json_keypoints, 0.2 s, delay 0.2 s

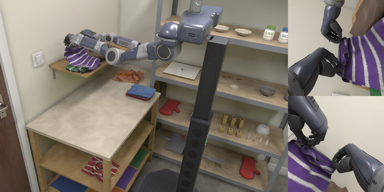R 832 -117 1268, 74 1 -68, 67 15 73, 0, tips 15 42 122, 21 56 125, 4 55 124, -13 53 122, -27 54 109. L 832 5 1259, 71 -4 -70, -33 86 -39, 2, tips 17 -40 123, 21 -57 126, 4 -57 125, -13 -51 122, -28 -53 109. Base. Camera -222 1259 1837, 31 -80 -50, -91 -40 7
{"right": {"points": [743.5, -118.3, 1349.5, 825.1, -118.4, 1261.0, 838.5, -115.5, 1275.6], "thumb": [15.3, 42.2, 122.2], "index": [20.6, 56.3, 125.0], "middle": [4.2, 55.4, 124.4], "ring": [-12.8, 52.9, 121.9], "little": [-27.3, 54.3, 109.4]}, "left": {"points": [746.7, 10.4, 1343.4, 828.2, 14.9, 1254.7, 835.7, -4.5, 1263.4], "thumb": [16.8, -39.7, 123.3], "index": [20.9, -57.1, 125.5], "middle": [3.5, -57.2, 125.0], "ring": [-12.6, -51.3, 122.0], "little": [-27.6, -53.1, 109.3]}, "base": [0.0, 0.0, 0.000]}

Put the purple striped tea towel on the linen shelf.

{"right": {"points": [714.4, -117.3, 1351.8, 780.0, -118.0, 1250.8, 795.6, -115.0, 1262.9], "thumb": [16.5, 47.6, 120.2], "index": [21.1, 51.9, 122.8], "middle": [4.2, 54.8, 124.2], "ring": [-12.7, 53.1, 121.7], "little": [-27.2, 54.3, 109.4]}, "left": {"points": [717.2, 10.8, 1348.4, 783.1, 14.5, 1247.7, 790.9, -2.8, 1254.1], "thumb": [16.4, -48.1, 120.4], "index": [21.0, -51.0, 123.5], "middle": [4.0, -54.3, 124.2], "ring": [-12.6, -51.2, 122.0], "little": [-27.5, -53.6, 109.3]}, "base": [0.1, 0.0, 0.000]}
